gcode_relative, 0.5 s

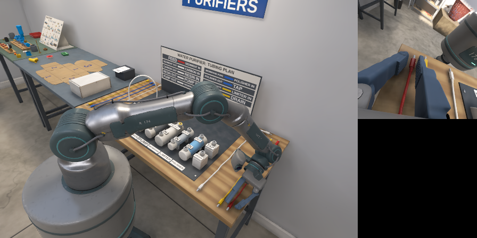R 455 -292 18, -85 -14 -51, -29 93 21, 22. Base. Camera 14 -581 727, 45 68 -57, 85 -53 4

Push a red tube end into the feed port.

G91 G1 X0.8 Y-0.3 Z-5.1 A-0.2 B0.2 C0.0 S3.1
